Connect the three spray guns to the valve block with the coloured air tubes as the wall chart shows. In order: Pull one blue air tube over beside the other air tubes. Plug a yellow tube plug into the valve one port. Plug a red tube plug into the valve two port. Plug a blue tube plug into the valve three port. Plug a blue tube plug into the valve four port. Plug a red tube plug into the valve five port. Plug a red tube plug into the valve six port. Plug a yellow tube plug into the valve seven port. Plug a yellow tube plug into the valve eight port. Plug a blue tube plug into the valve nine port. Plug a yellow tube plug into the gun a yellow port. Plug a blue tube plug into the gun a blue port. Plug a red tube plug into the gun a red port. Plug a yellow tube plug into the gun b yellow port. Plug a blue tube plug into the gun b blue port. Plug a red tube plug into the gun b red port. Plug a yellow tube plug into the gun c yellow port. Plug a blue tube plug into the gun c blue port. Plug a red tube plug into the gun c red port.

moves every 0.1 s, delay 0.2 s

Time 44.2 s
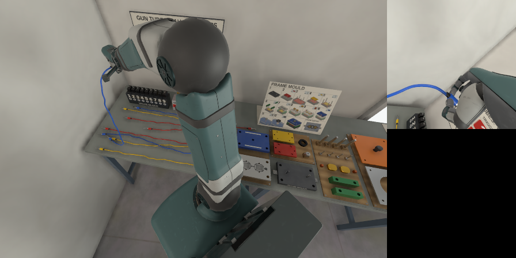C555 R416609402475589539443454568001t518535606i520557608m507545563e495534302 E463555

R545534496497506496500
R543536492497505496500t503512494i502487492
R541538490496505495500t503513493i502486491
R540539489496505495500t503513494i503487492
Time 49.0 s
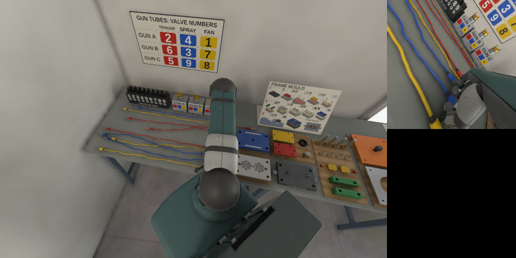C555 R517736356516599501491500600012t518527606i517566608m507543574e520601365 E463555

R477463514493503508500
R462470509492499508500
R452476504492497508500
R449479501492497508500
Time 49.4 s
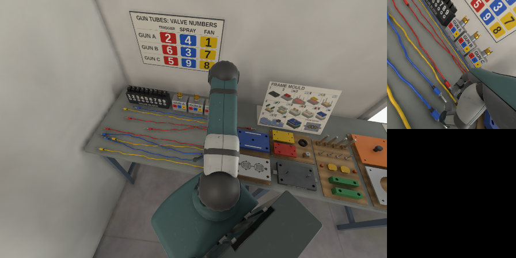C555 R510721362506600493495507600012t518527606i517566608m507543574e511579358 E463555

R449479499491498507500
R449478497491498506500
R449478495491498505500
R449478493490498504500
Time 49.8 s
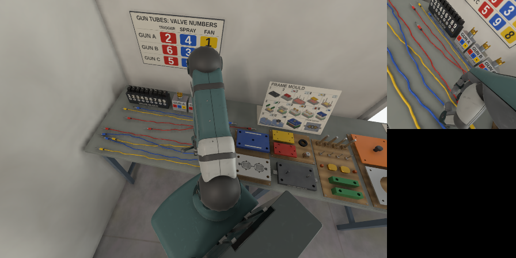C555 R490712362497598482491518598012t518527606i517566608m507543574e495566349 E463555

R451478492490499503500
R454479492491500502500
R464484493493501502500
R474488495495501501500
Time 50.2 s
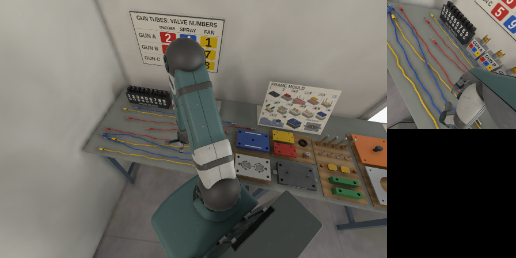C555 R471703358493595468488531594012t518527606i517566608m507543574e485556337 E463555

R486494497
R494498499
hold
hold
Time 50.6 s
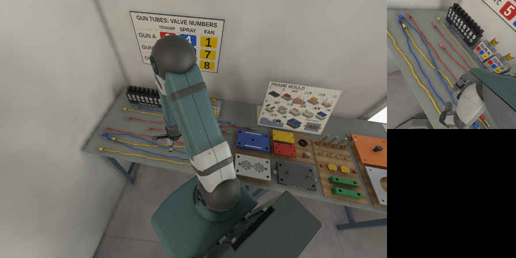C555 R462699357492592463488536593012t518527606i517566608m507543574e482554333 E463555

hold
B500500503
B500500510
B500500518
B500500525
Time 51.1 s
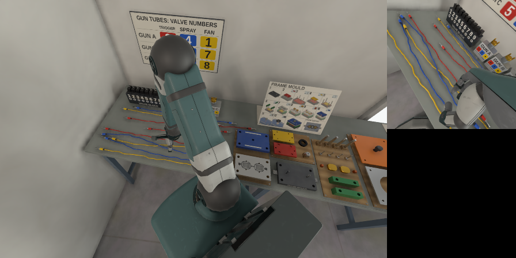C555 R461699357491592463488536593012t518527606i517566608m507543574e481554333 E463555

R500500499 B500500532
B500500539
B500500546
R499500500 B500500551
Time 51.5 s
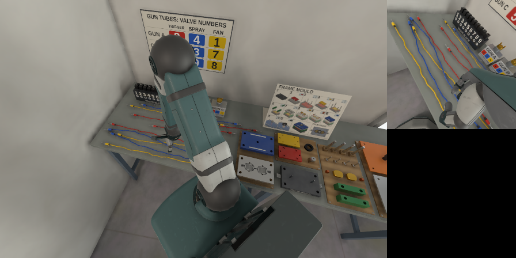C555 R461699356491592463488536593012t518527606i517566608m507543574e481554333 E463555

B500500557
B500500562
B500500568
B500500572
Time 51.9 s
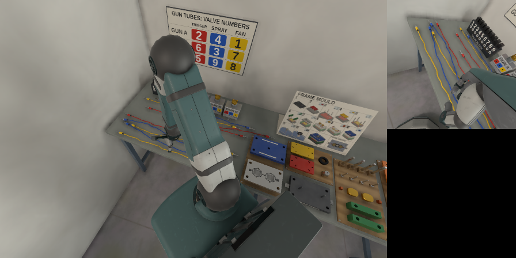C555 R461699356491592463488536593012t518527606i517566608m507543574e480554332 E463555

B500500576
B500500580
B500500583
B500500585
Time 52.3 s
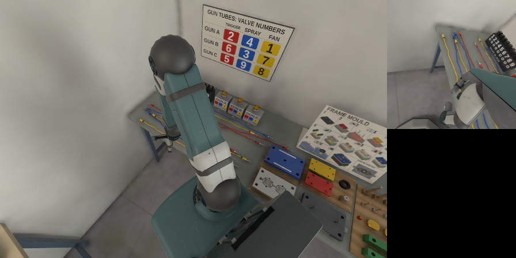C555 R461699356491592463488536593012t518527606i517566608m507543574e480554332 E463555

B500500586
R500500499 B500500588
B500500589
B500500588
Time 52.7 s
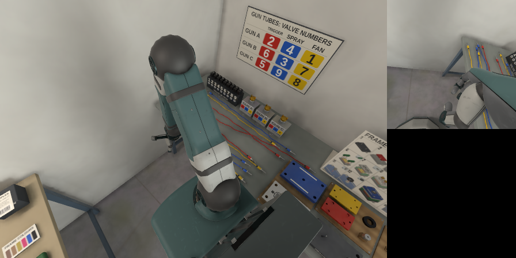C555 R461699356491592463488536593012t518527606i517566608m507543574e480554332 E463555

B500500588
B500500586
B500500584
B500500582
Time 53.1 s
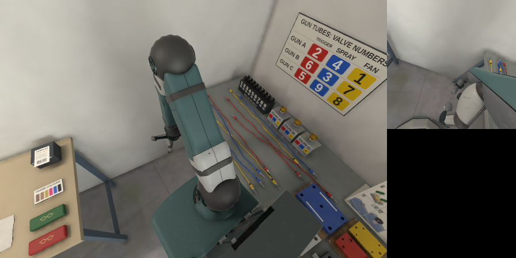C555 R461699356491592463488536592012t518527606i517566608m507543574e480554332 E463555

B500500579
B500500575
B500500570
B500500565
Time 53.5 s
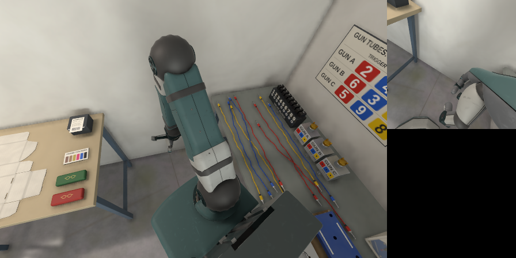C555 R461699356491592463488536592012t518527606i517566608m507543574e480554332 E463555

B500500560
B500500555
B500500549
R500499501 B500500542
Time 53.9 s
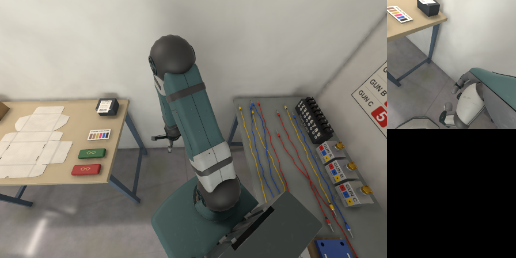C555 R461699356491592463488536593012t518527606i517566608m507543574e480554333 E463555

B500500536
B500500529
B500500522
B500500514
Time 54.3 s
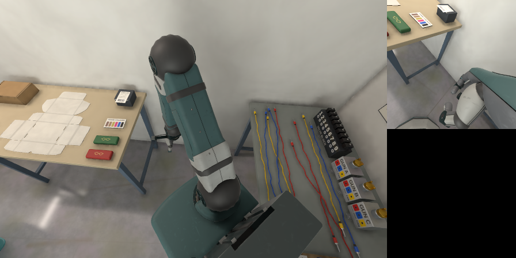C555 R461698356491592463488536593012t518527606i517566608m507543574e481554333 E463555

R501500500 B500500507
B501500499
B504500492
B508500485
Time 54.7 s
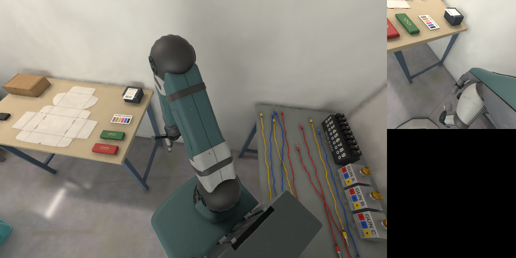C555 R461698356491592463488536593012t518527606i517566608m507543574e482554333 E463555

B511500477
R500501501 B515500470
B518499464
B522499458
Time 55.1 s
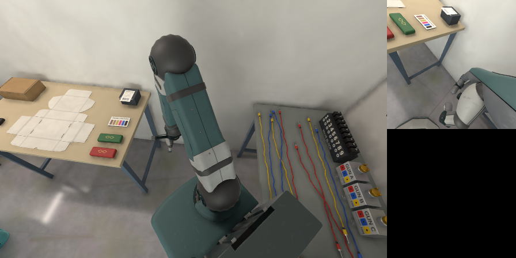C555 R461698356491592463488536593012t518527606i517566608m507543574e482554335 E463555

R500500501 B525499452
B528499446
B531498440
B533498435
